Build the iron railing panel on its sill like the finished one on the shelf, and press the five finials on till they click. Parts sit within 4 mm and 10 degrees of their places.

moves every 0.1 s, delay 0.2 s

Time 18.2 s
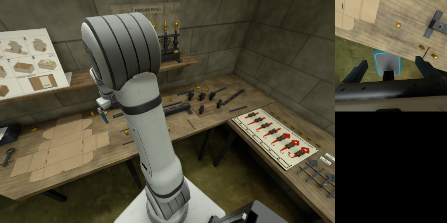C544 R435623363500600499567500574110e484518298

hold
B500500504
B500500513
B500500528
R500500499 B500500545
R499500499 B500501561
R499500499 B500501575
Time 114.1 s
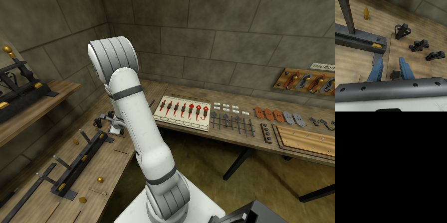C544 R413659376440571536506460591036e469532323

R533503555514487473500
R534506556513486473500
R534508556512486472500
R533510555510485471500
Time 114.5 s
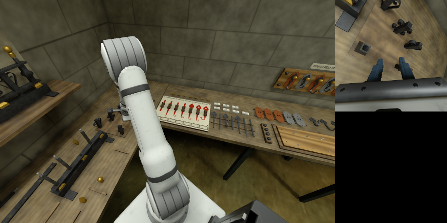C544 R427660400461581544472444578036e474533328

R533511554508485471500
R533512555506484470500
R533513555505484470500
R532516553504485471500
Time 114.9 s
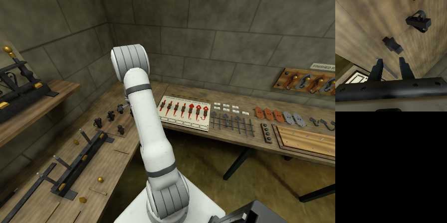C544 R442665423486586549434455559036e474541338

R531518552503486471500
R526520545501488475500
R520521535501491481500
R513520523501494489500
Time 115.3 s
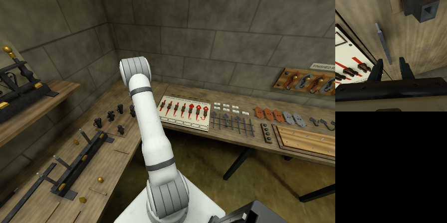C544 R454671443508585552411482542036e473554351

R505516511501498495500
R500511504
R498505501500500500500
hold
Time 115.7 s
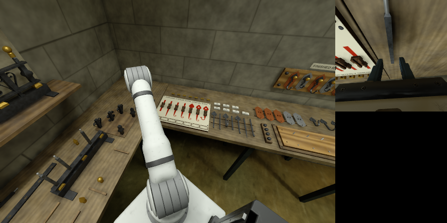C544 R461680453519582554406500534036e472566358

hold
hold
hold
R500506501
R501512502
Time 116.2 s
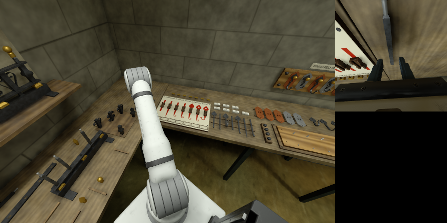C544 R460680454519582554406500533036e472567359

R502518504
R502520505500501500482
R502518504
R501512504
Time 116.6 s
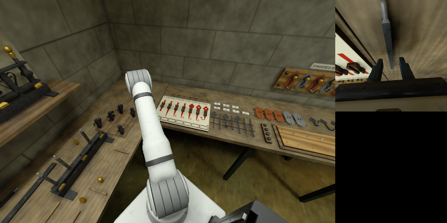C544 R461686455519582554406500534036e472571360

R501505502
hold
hold
R500500500500500500482
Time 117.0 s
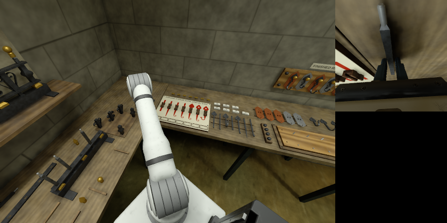C544 R461691456519582554406500534018e471576363

hold
hold
hold
hold
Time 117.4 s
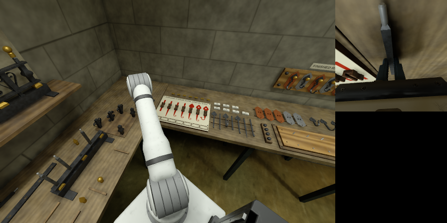C544 R461691456520582554406500534011e471576363

hold
R500494499
R500487499
R498477496501500501500
R495469491501500503500
R487465480501500508500
R479464469501501513500
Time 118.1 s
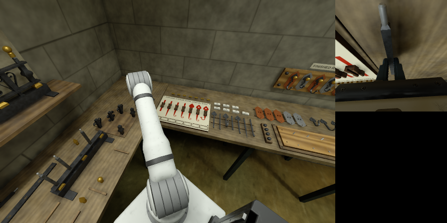C544 R461686455519582554406499534011e472572361

R473464461501503517500
R469466456500505521500
R465469454499507524500
R462470454498508525500
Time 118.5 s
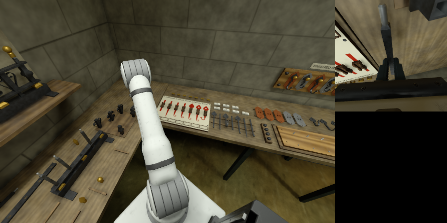C544 R453671444506583555408482536011e473555351

R460472454496510527500
R459475453494512528500
R461479455491513528500
R462481457489512527500
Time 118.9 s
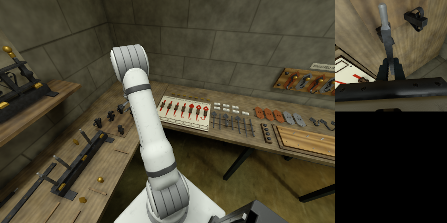C544 R437658424482583553426453548011e474539336

R463484458486513527500
R464486457484514528500
R464487458482515528500
R465487460480515527500
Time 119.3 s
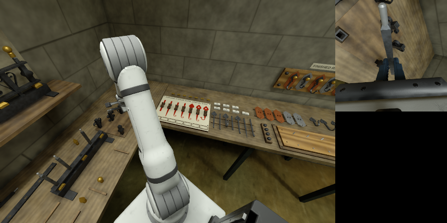C544 R423650408462579548454439565011e474532325

R466489460478515526500
R467490460476514525500
R469492462476512523500
R471494465476511521500
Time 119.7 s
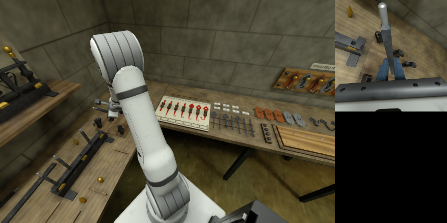C544 R406644388440571537500453588011e473528319

R476498471480509517500
R482503477484506513500
R489506486490503508500
R495508493495502504500
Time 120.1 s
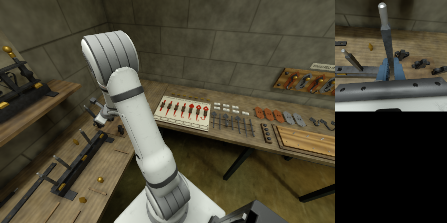C544 R396641375427562527523485596011e470528316

R498506498498501502500
hold
hold
hold
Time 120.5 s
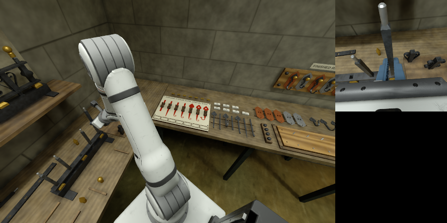C544 R391644370422558523529500596011e467530318

R499504500
R497509500
R498509501499500501500
R500507500
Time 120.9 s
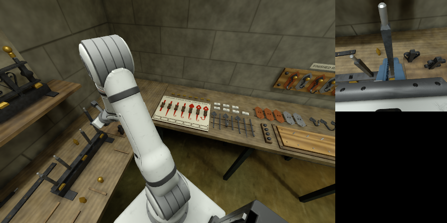C544 R391645370422558523529500596011e467531319

R501507500
R500508499
R500511500
R500513500
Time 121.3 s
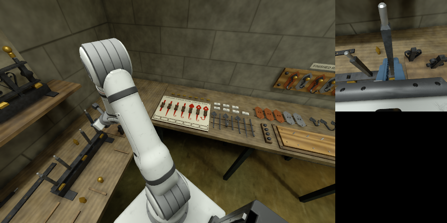C544 R391649370421557523529502596011e464533322

R500514500
R500514499
R501514499
R501515500
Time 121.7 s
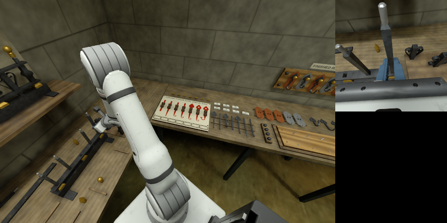C544 R390655370421557523529502596011e462537325

R500517500
R500516500
R501513499
R501510499
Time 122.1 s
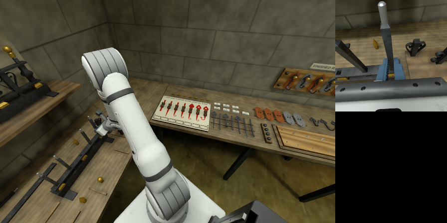C544 R391662370421557523529501596011e459541329

R500505500
hold
hold
R500500500500500500500
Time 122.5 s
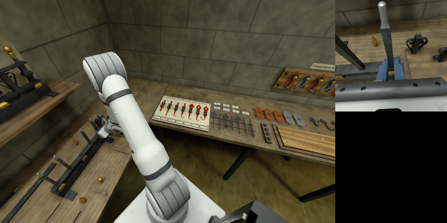C544 R391666370421557523529501596011e457544332

hold
hold
hold
R500499500
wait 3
R500500500500500500515
hold
hold
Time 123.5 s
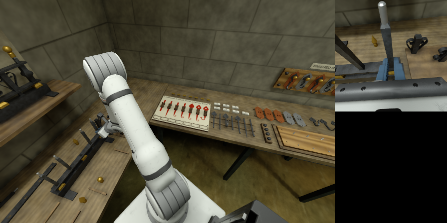C544 R391666370421557523529501596011e457544332

hold
hold
hold
R502499499
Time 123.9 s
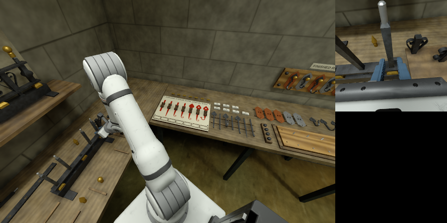C544 R391666370421557523529501596026e457544332

R506499498
R512498496500500499500
R519495492
R522493487499502497508
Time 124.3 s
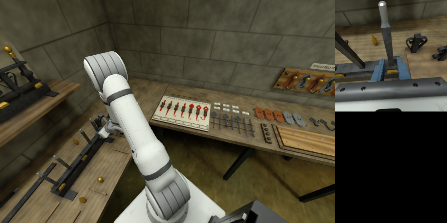C544 R392666369421557523529501596026e457544332

R515494479496506493500
R503497470492511488500
R490498461488517484500
R483498457484523484500
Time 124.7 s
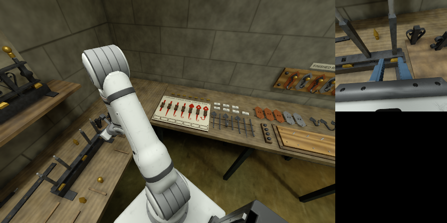C544 R399663362427564525535503594034e461538327

R478497459481526487500
R476498466480525490500
R481498478485518494500
R488499488491511498500
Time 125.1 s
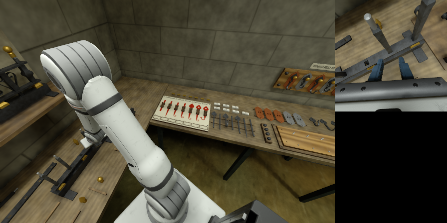C544 R392662345452583527565513575034e456530308

R492500493493508499500
R492500495494507499500
R492500495495507499500
R491499494494507500500
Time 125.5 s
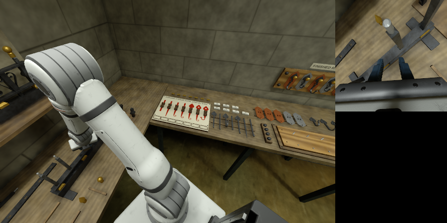C544 R387662340460589523578520559034e453530303

R491499493493506500500
R487499492491508499500
R476499489483515499500
R464500485476521499500
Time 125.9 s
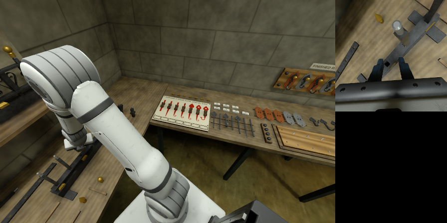C544 R383662337464591518584524549034e451531302

R455502481471522499500
R450505479469519499500
R446511476470516501500
R446518471472514501500
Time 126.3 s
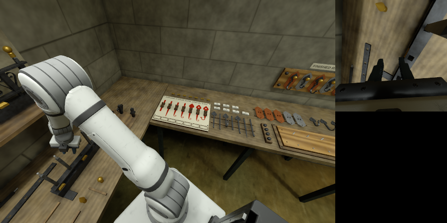C544 R367662330468594494594533512034e444537304

R451521462476514501500
R458521455480514500500
R465518448483513498500
R470516445487511497500
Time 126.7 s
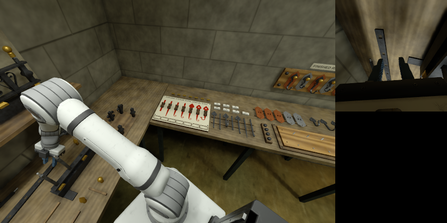C544 R345670316463587466593531478034e430552309

R472514443491509496500
R474512442493506496500
R473511443495504496500
R473512445496503497500
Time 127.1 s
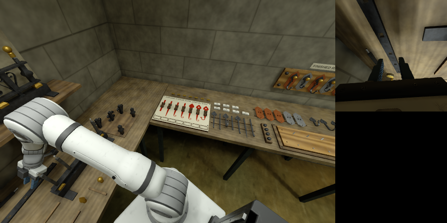C544 R332676292462582457589520460034e419562301

R473512449497501498500
R474511458498500498500
R476510473499499499500
R479508486
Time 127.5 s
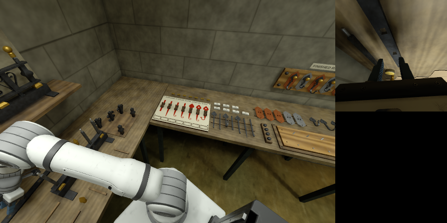C544 R320682269465581453589513456034e411571289

R484505497
R490503501
hold
R499500501
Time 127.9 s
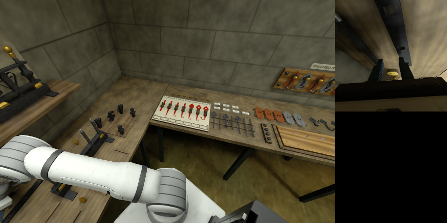C544 R312685264466581453589512457034e407580285

hold
R500500500
R498500501
R492501503
R485502506
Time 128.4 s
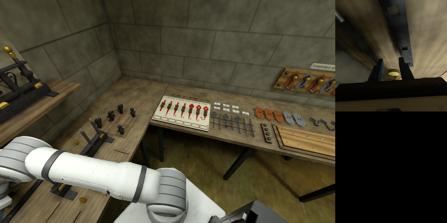C544 R312685264466581453589512457034e406582285

R479502508
R476502510500501500500
R478503509
R484505506
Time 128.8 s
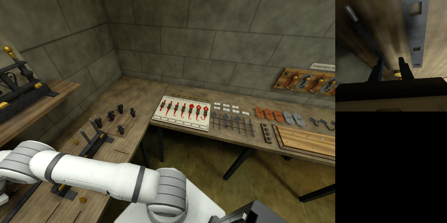C544 R304686267466581453589512457034e404588286

R491507502
R496508499
R499506498
R500504498
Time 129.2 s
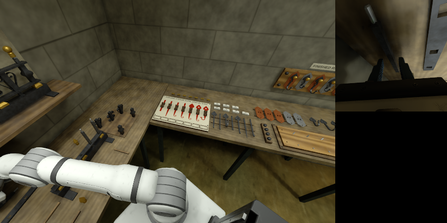C544 R298688269466581453589512456034e402600287

hold
R500500500
R500500500500500500466
R500500500
hold
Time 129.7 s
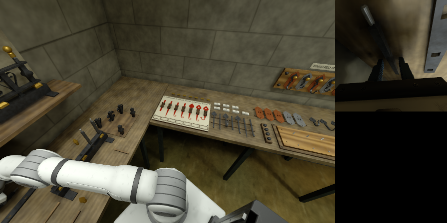C544 R298690268465581453589512456034e402602287

hold
hold
hold
hold
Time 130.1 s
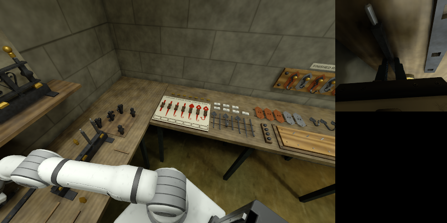C544 R298690268466581453589512456012e402602287

hold
R500495500
R500491500
R501489501501502502500
R503492503501503503500
R506493505503505505500
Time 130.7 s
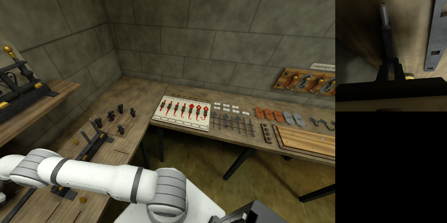C544 R298688268466581453589512456011e402600287

R509493508505506506500
R515489511509507507500
R522485516513506508500
R531479523520502508500
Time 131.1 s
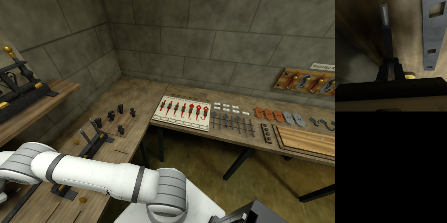C544 R300686270458581458585519451011e405589286

R537474528525495507500
R537472530527486505500
R534472530527480503500
R530473529525475501500
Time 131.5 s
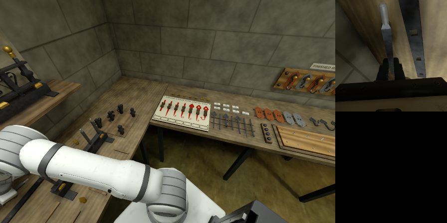C544 R312678280446582483580543458011e413566284

R527474528524473499500
R526475528523472498500
R526475528522471497500
R528474530522471496500
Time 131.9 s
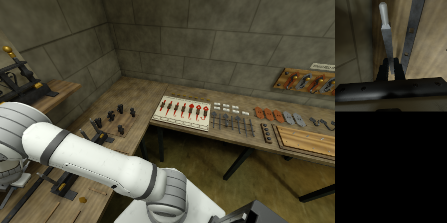C544 R326666292447585496585553505011e423551286

R530473533522472495500
R533473537523474495500
R537474541523477496500
R542478542520484499500
